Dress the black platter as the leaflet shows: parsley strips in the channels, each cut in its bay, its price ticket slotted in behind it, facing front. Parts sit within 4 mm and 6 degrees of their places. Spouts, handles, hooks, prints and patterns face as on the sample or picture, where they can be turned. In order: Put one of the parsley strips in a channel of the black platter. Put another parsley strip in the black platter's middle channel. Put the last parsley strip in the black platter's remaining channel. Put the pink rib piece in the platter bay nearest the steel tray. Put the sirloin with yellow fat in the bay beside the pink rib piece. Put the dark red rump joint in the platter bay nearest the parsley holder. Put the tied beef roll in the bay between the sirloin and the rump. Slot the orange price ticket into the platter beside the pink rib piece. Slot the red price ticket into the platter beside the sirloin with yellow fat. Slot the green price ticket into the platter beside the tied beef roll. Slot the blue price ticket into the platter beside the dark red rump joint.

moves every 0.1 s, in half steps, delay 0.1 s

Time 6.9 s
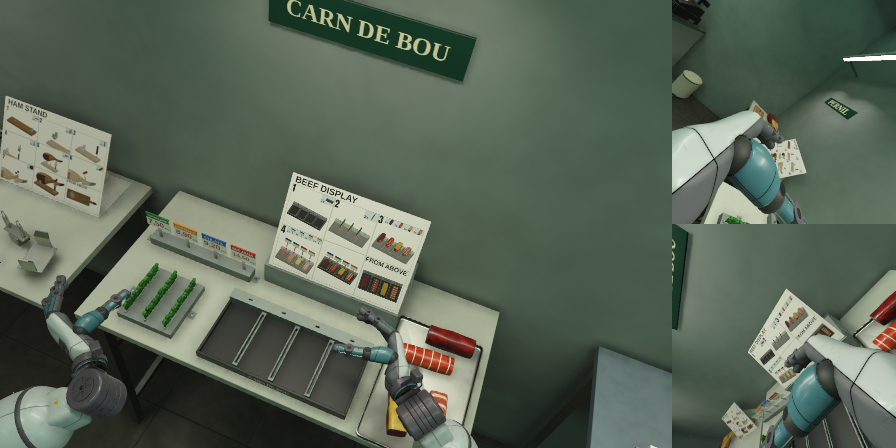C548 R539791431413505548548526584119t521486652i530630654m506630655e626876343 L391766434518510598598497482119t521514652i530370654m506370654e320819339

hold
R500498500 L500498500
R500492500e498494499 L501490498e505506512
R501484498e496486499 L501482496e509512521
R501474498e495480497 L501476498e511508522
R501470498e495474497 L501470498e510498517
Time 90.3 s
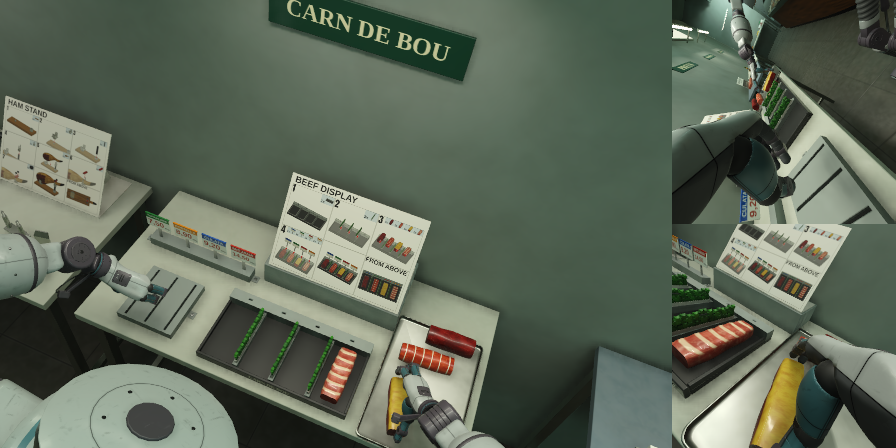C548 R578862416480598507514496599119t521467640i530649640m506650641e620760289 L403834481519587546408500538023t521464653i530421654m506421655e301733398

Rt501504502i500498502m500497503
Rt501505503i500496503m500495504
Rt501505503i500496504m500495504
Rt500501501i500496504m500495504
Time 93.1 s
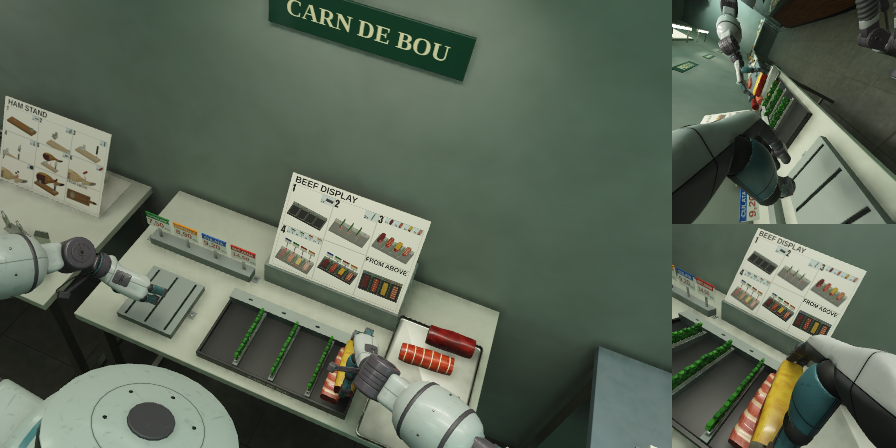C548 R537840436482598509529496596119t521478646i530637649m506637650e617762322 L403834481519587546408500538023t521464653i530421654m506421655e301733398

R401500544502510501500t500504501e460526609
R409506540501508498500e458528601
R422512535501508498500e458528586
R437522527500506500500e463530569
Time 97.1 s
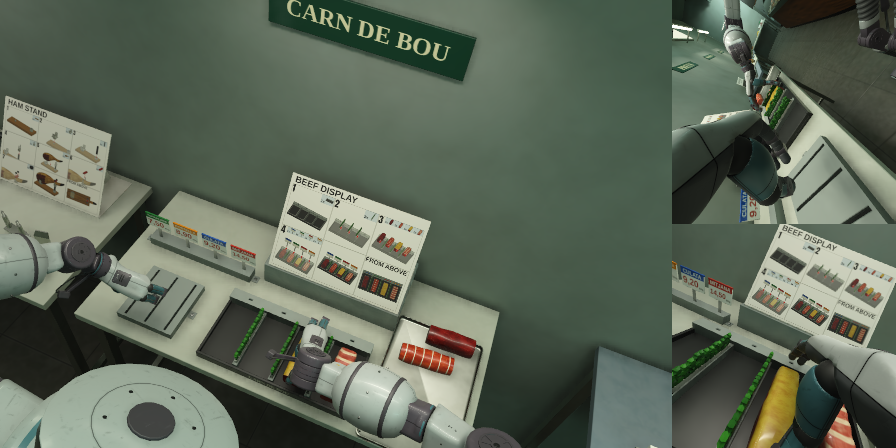C548 R512851449485597516538491592119t521470642i530645643m505647644e603776350 L403834481519587546408500538023t521464653i530421654m506421655e301733398

R531452506502514501500
R558472509501522502500
R577482514501530502500e516492473
R590496514503534503500e514496473
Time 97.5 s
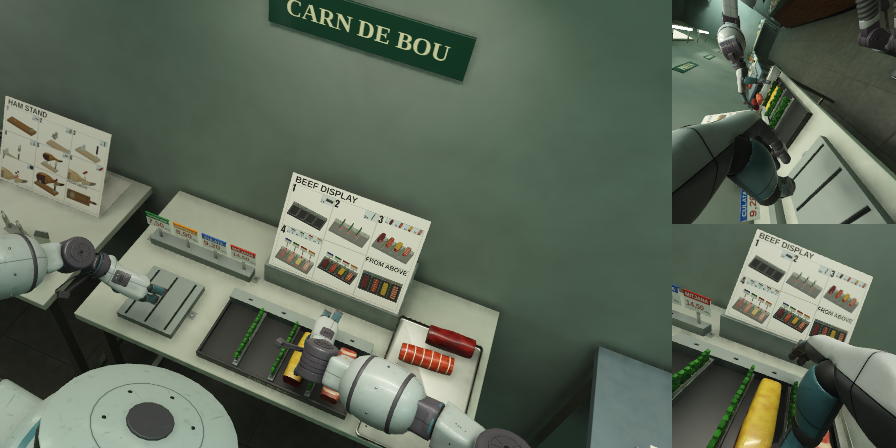C548 R523844450486597520551490585119t521470642i530645643m505646644e606773346 L403834481519587546408500538023t521464653i530421654m506421655e301733398

R595498517503538503500e511500474
R595502515503538503500e511504476
R597498518504538501500e508502479
R597500518504538501500e507504483
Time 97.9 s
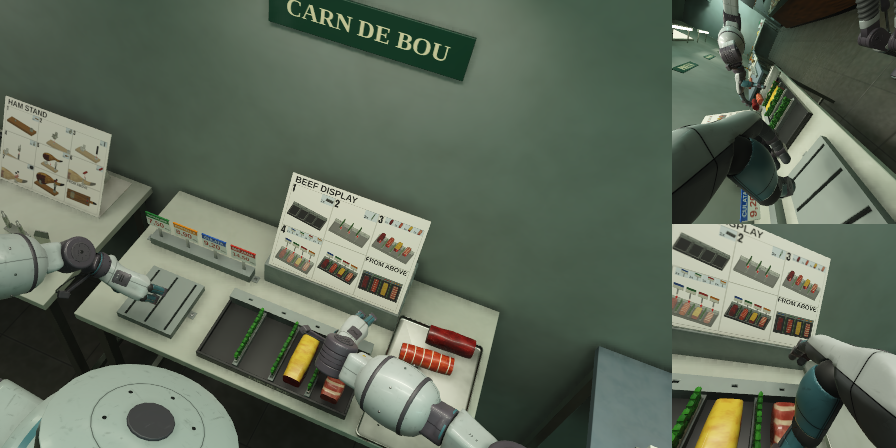C548 R543844454490596525573490568119t521470642i530645643m505646644e609773340 L403834481519587546408500538023t521464653i530421654m506421655e301733398

R594500519506538502500e504504486
R595504517504538501500e503504490
R597500518504538501500e502502494
R595500517504538501500e501502498
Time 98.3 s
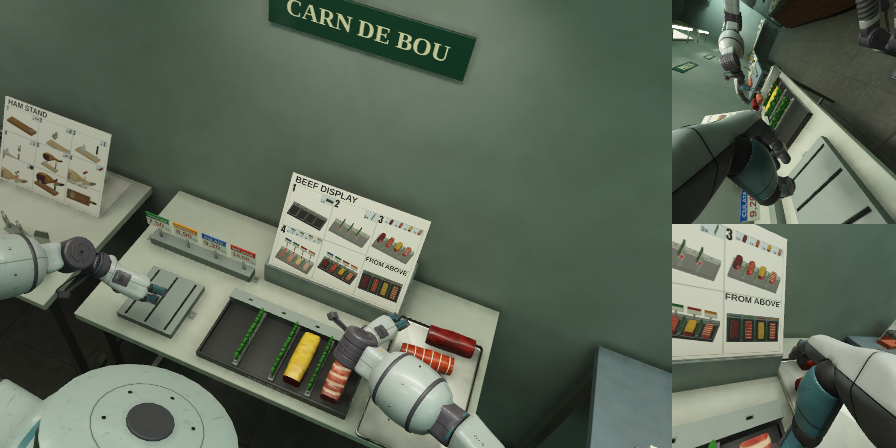C548 R564844458496595530589490545119t521470642i530645643m505646644e609774338 L403834481519587546408500538023t521464653i530421654m506421655e301733398

R595500517504538501500e499504502
R594498519505538503500e498504506
R595502517503540503500e496504507
R595500517504540501500e493504512
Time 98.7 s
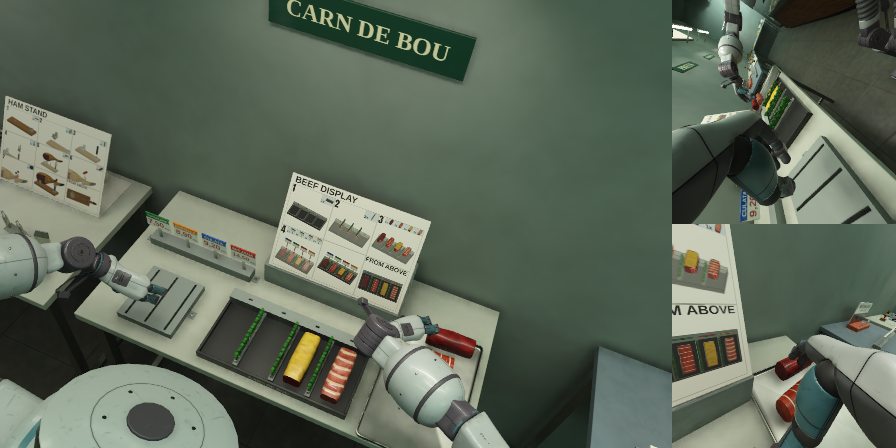C548 R584844461502594533598491518119t521470642i530645643m505646644e609775338 L403834481519587546408500538023t521464653i530421654m506421655e301733398

R594498519504538501500e491502516
R595502517504538501500e491506518
R594502519504538501500e490506522
R590504518504536501500e487506525
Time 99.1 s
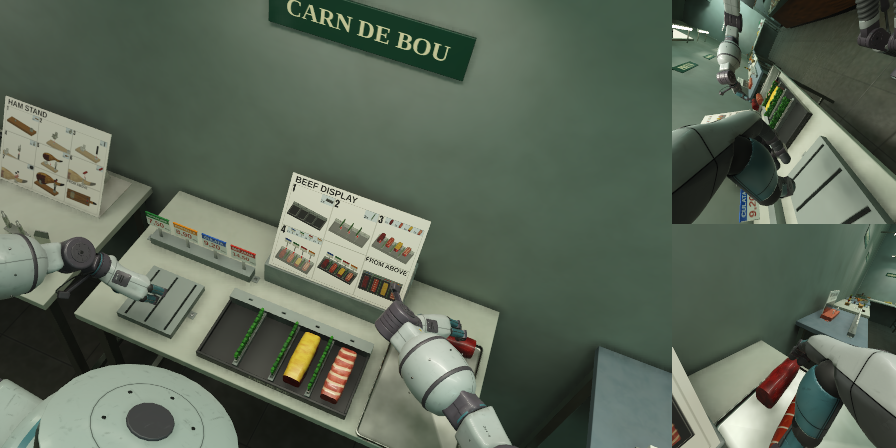C548 R605844465510593534599493490119t521470642i530645643m505646644e608775342 L403834481519587546408500538023t521464653i530421654m506421655e301733398

R583510516504534501500e484508527
R569518514504528501500e484510527
R551528512502522501500
R533528507500514500500
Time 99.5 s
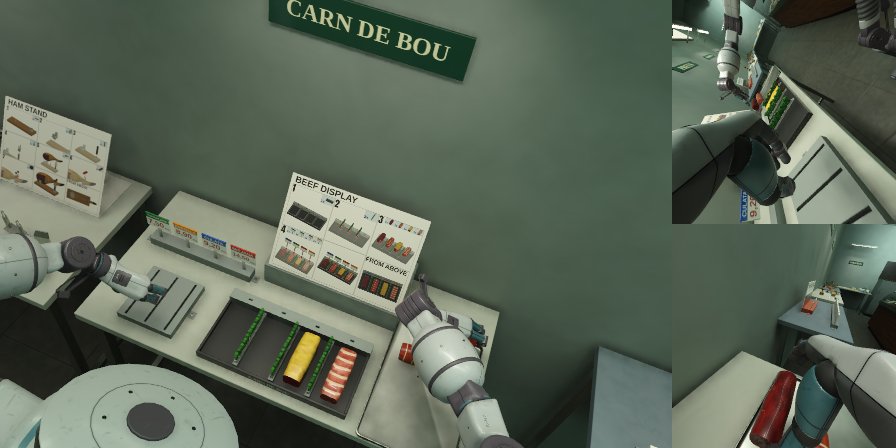C548 R620848467515593533595495470119t521470642i530645643m505646644e605777347 L403834481519587546408500538023t521464653i530421654m506421655e301733398

R517516505501506498500
R508508502
hold
hold
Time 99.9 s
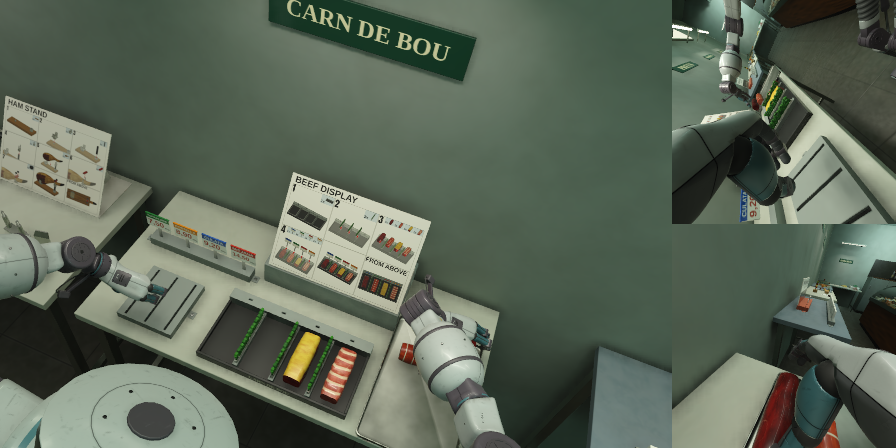C548 R623851468517593533594494467119t521470642i530645643m505646644e603779348 L403834481519587546408500538023t521464653i530421654m506421655e301733398

hold
R500504500t500501501i500500501m500499501
R500512500t500503501i499500500m500499500
R498522499t500506503i500498501m500498501
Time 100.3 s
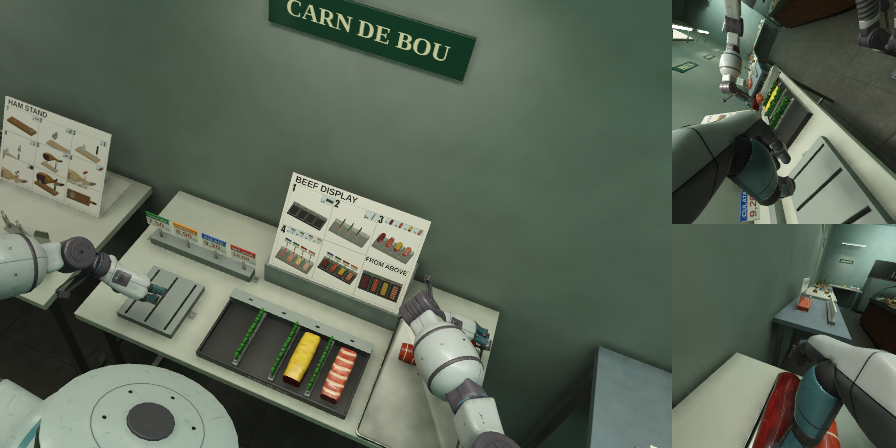C548 R623851468517593533594494467119t521471643i530646643m505646645e603779348 L403834481519587546408500538023t521464653i530421654m506421655e301733398

R498530499t501500500i500499501m500499501
R500536500t500498499
R500534500
R499524502
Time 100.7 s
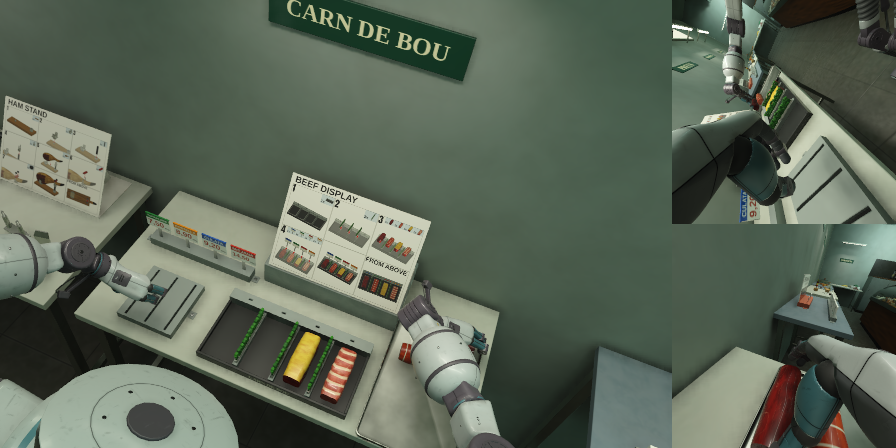C548 R622858468517593533594494467119t521472643i530645644m506645646e602783349 L403834481519587546408500538023t521464653i530421654m506421655e301733398

R500516500
hold
hold
hold
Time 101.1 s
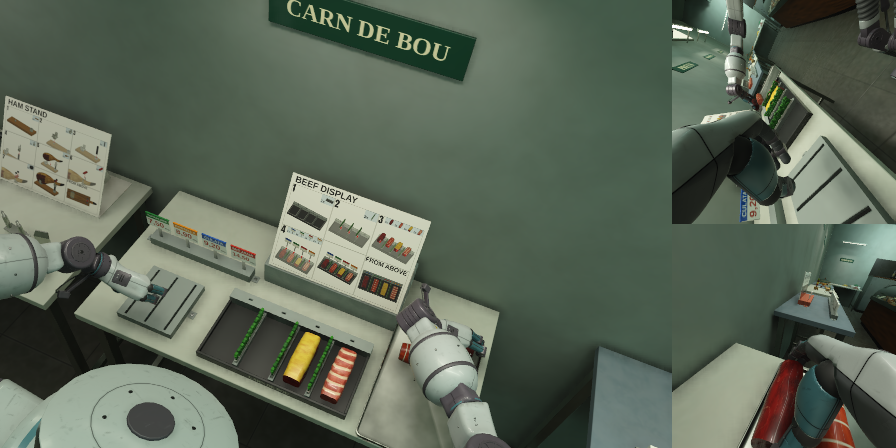C548 R622860468517593533594494467119t521471643i530645644m506645646e601784349 L403834481519587546408500538023t521464653i530421654m506421655e301733398

hold
Rt500502501i500497501m500498501
Rt500505504i500494504m500495504
Rt500505503
Ri500496503m500495503
Rt501500500i500499500m500494503
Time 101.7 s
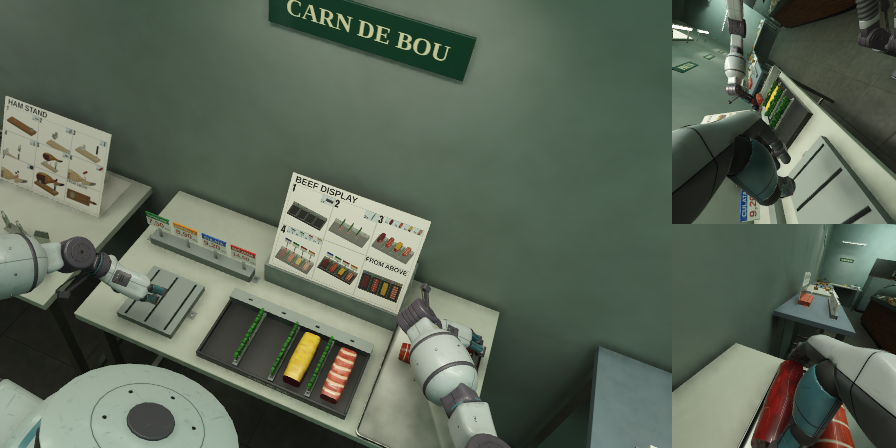C548 R622860468517593533594494467119t521475646i530640648m506640649e601784349 L403834481519587546408500538023t521464653i530421654m506421655e301733398

Rt500496498m500494503
Rm500495503
Rt500502500i500499501m500499500
Rt500509503i500495502m500498499
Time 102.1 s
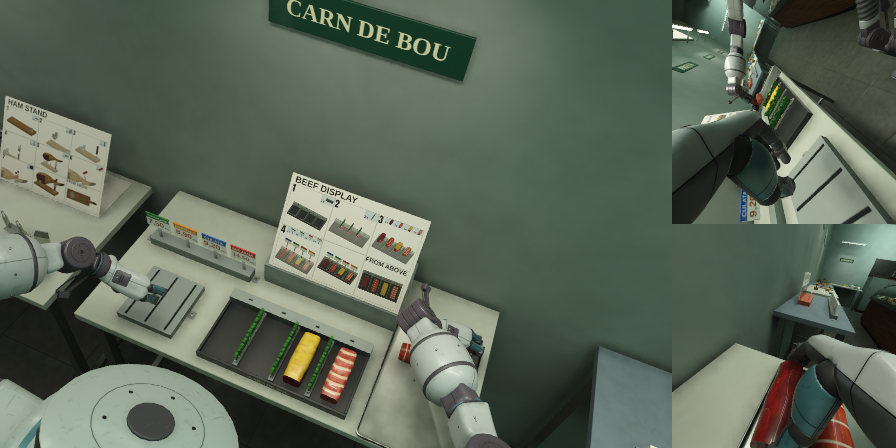C548 R622860468517593533594494467119t521473644i530639648m506635652e601784349 L403834481519587546408500538023t521464653i530421654m506421655e301733398

Rt500514505i500491503m500496500
Rt500513505i500491503m500495501
R500496500i500491503m500493501e501492502
R500492500t500511503m500493501e501490502
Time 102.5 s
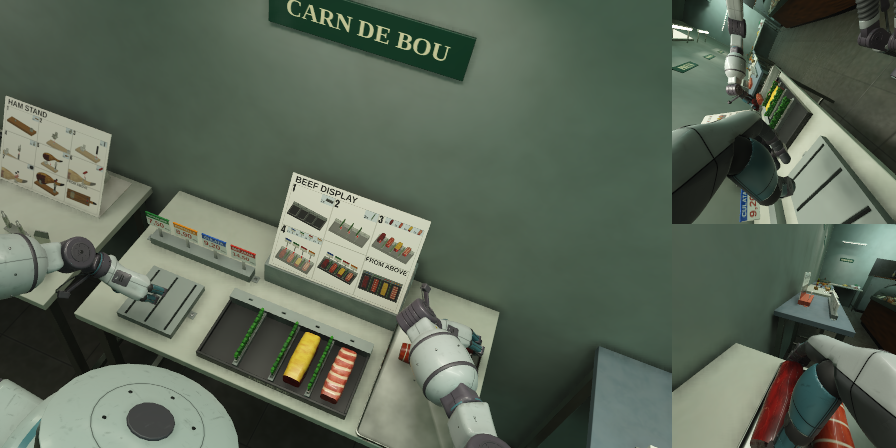C548 R622860468517593533594495467119t521480647i530635649m506634652e602783349 L403834481519587546408500538023t521464653i530421654m506421655e301733398

R499478502t500511503i500491504m500493502e504488501
R500462500t500509502m501493502e507484498
R500444500e512476495
R496430499e512470493
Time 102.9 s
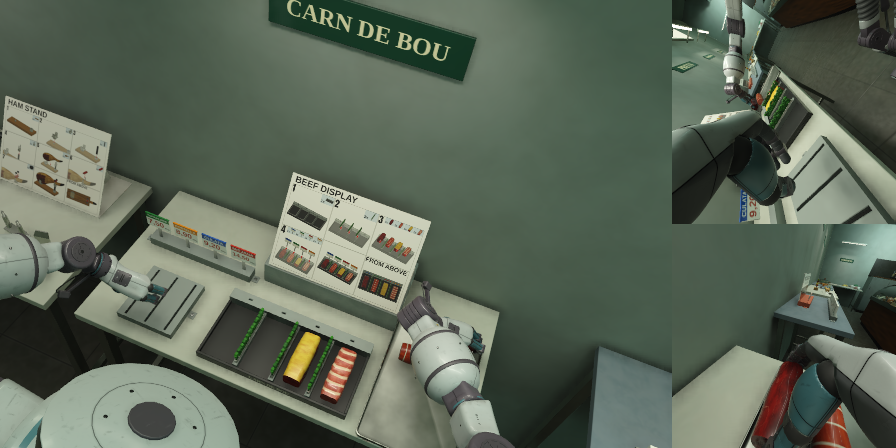C548 R623855468517593533594494467119t522484649i530635650m506633653e603780348 L403834481519587546408500538023t521464653i530421654m506421655e301733398

R486432496500496500500e513472491
R476438496500492500500e514474487
R462454494500486500500t499505501i500490503m500492501e515480483
R446464494499480502500e513484481
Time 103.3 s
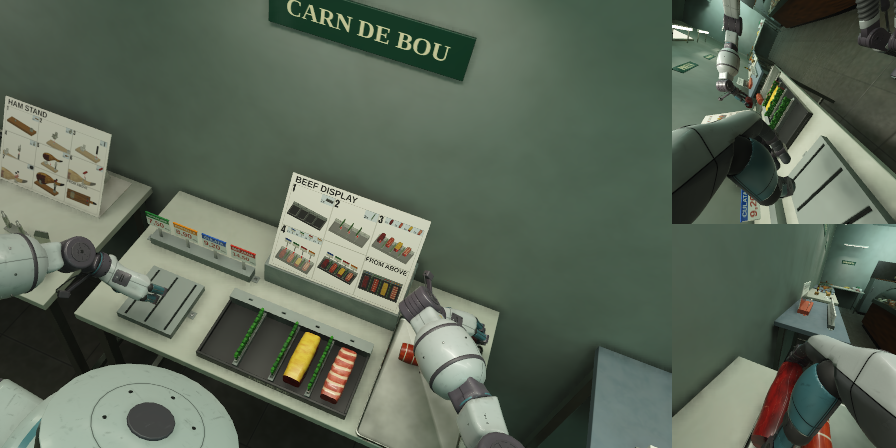C548 R619842467516593534595494471119t522484649i530635650m506633653e606775346 L403834481519587546408500538023t521464653i530421654m506421655e301733398

R426474490499474502500e514488479
R412482487500470500500e513492476
R400496486500466500500e510500478
R396494487500462500500e510498480
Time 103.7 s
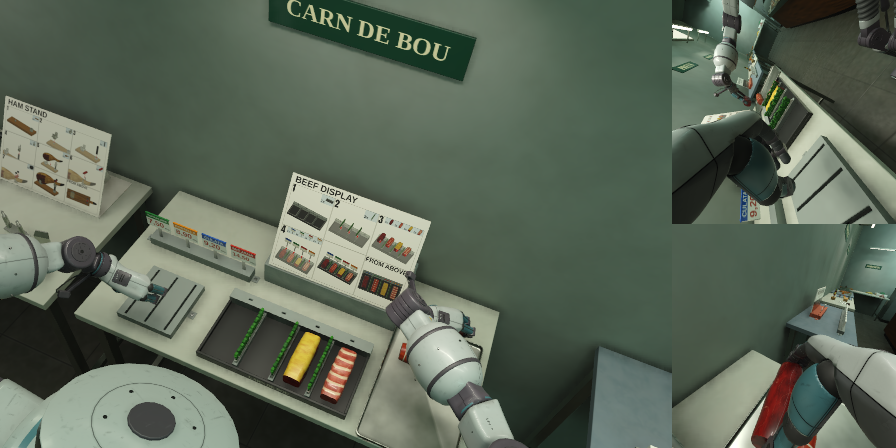C548 R603838466509593536599494490119t521484649i530634651m506632653e608773341 L403834481519587546408500538023t521464653i530421654m506421655e301733398

R392498485499462502500e509498484
R392500485499462502500e506500487
R393496488499462502500e502500492
R393498490499462502500
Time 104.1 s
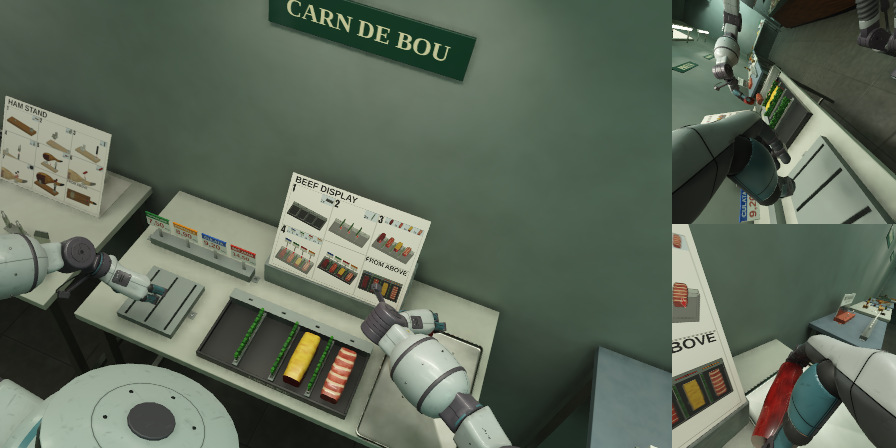C548 R580838463499593537598494517119t521484649i530634651m506632653e609773339 L403834481519587546408500538023t521464653i530421654m506421655e301733398

R392500492499464502500e496504507
R392500494500468500500e493502517
R392498500500470500500e489502526
R392498502499470502500e483506531
